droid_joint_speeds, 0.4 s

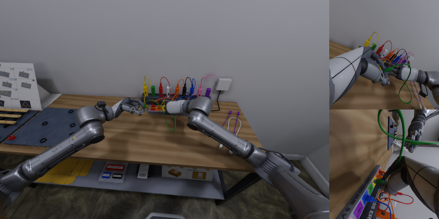R joints 39 30 -45 115 36 -51 -45, 664 13 84, 78 15 -61, -17 98 3, 3, tips 16 38 134, 17 64 136, 7 49 68, -11 46 60. L joints 15 54 -26 133 42 -34 93, 564 140 161, 8 -94 -34, -100 -9 0, 0, tips 18 -41 122, 19 -63 123, 7 -48 68, -11 -46 60. Torso joints 651. Base. Head 4 42. Camera 138 8 556, 74 5 -67, 7 -100 0

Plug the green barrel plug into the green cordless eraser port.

[0.09, -0.21, 0.01, -0.24, -0.29, -0.21, 0.25, 1.00, 0.000, 0.000, 0.000, 0.000, 0.000, 0.000, 0.000, 0.000, 0.000, 0.000, 0.000, 0.000, 0.00, 0.00, 0.00, 0.00, 0.00, 0.00, 0.00, 1.00, 0.000, 0.000, 0.000, 0.000, 0.000, 0.000, 0.000, 0.000, 0.000, 0.000, 0.000, 0.000, 0.000, 0.000, 0.000, 0.000, 0.00, 0.00]
